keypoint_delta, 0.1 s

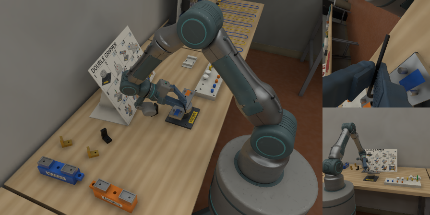R 113 712 812, 87 49 10, -48 87 -6, 4. Base. Camera 1695, 2 67 74, 100 -3 0

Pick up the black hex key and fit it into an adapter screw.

R500502500499505499503497499 B500500500
